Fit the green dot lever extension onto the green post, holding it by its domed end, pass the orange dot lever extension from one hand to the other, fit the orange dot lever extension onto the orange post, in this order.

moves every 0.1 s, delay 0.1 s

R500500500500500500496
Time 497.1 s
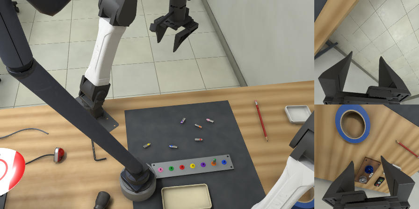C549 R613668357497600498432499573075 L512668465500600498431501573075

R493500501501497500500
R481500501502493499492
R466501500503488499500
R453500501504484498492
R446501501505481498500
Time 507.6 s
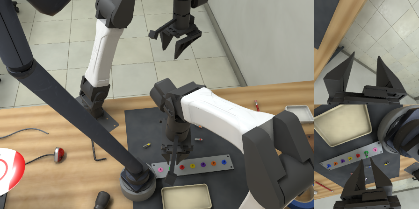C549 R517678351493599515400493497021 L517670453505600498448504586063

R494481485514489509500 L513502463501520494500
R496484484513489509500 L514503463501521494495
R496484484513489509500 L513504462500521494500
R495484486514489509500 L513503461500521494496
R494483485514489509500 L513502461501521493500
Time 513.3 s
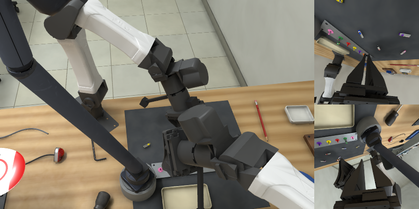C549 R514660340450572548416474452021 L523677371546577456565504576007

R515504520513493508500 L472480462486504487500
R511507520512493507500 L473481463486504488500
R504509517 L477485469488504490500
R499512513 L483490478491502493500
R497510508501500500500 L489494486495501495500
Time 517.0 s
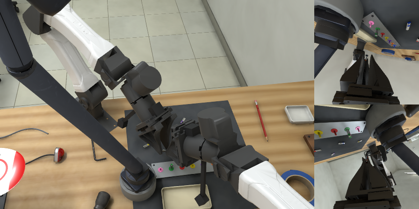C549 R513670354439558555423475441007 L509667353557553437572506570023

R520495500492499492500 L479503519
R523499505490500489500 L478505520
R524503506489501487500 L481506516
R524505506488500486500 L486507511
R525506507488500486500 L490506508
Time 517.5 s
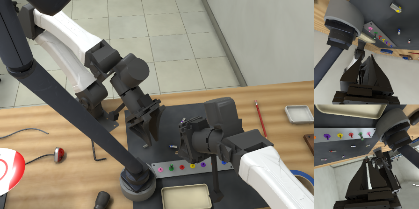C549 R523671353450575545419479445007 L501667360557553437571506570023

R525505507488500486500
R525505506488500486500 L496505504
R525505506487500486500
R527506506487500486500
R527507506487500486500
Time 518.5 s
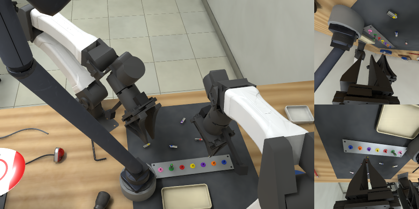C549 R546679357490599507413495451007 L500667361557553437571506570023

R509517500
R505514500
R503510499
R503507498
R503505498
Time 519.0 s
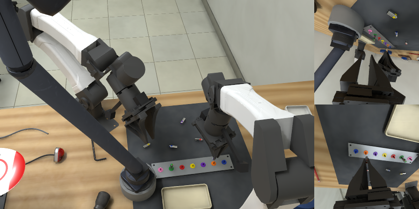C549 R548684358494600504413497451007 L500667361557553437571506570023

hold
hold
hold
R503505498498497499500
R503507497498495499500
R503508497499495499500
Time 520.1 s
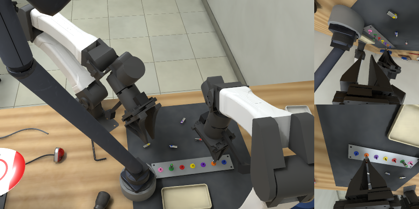C549 R549687358494600503416497446007 L500667361557553437571506570023

R501511498
R502513498
R502516497
R502520497
R502523497
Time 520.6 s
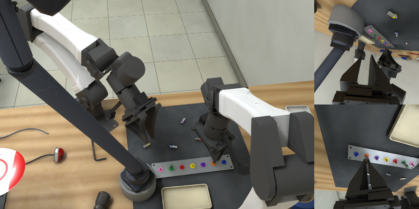C549 R549688358494600503416497446007 L500667361557553437571506570023

R502524497
R502518498499499499500
R502511500500499500500
R502510501
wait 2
R501514499498500498500
R500518497496500497500
R500518498498500497500
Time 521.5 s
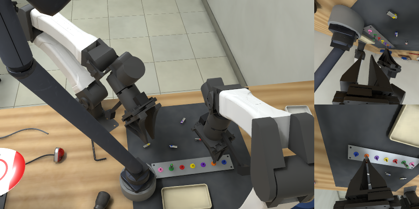C549 R548688358495600504416498446007 L500667361557553437571506570023

R500518498500500499500
R501518498502500502500
R501518499501500504500
R500518499497500504500
R500518499494500503500
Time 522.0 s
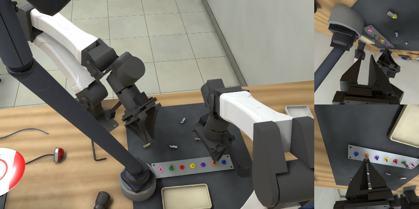C549 R549688358493600506416498446007 L500667361557553437571506570023

R500523498494500500500
R500525497496500498500
R500513499499500498500
R500505501500500498500
R500503501
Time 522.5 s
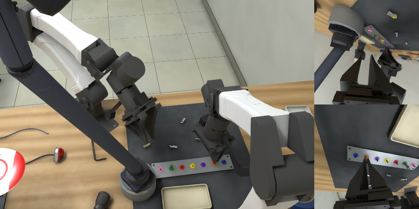C549 R548689358494600504416497446007 L500667361557553437571506570023

R500503501500500499500
hold
hold
R500503502500500499516
hold
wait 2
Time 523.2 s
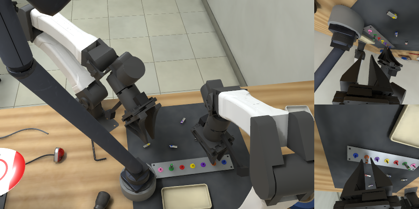C549 R548689358494600503416497446023 L500667361557553437571506570023

R500495502
R499481502501500500500
R503466503502500500503
R511454505503500501500
R516453504503499501504
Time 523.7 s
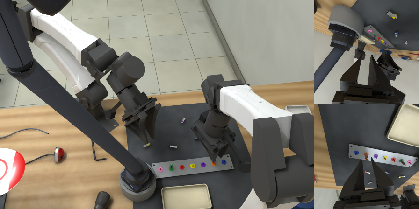C549 R550678358494600503416497446029 L500667361557553437571506570023

R519459503502500501500
R516470501501500501500
R512479500
R508485500
hold
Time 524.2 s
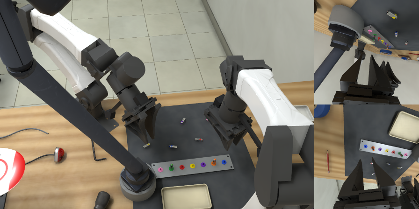C549 R556669358494600503416496446029 L500667361557553437571506570023

R501493502
hold
hold
hold
hold
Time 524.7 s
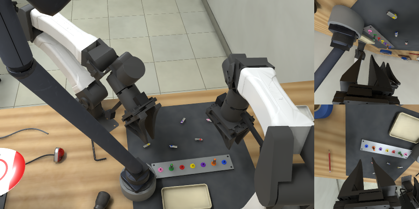C549 R557668358494600503416496446029 L500667361557553437571506570023

hold
hold
hold
hold
hold
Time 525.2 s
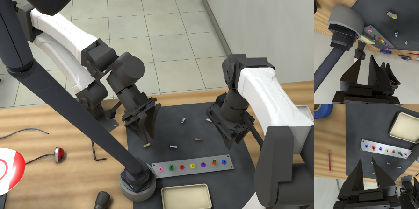C549 R557668358494600503416496446029 L500668361557553437571506570023

done
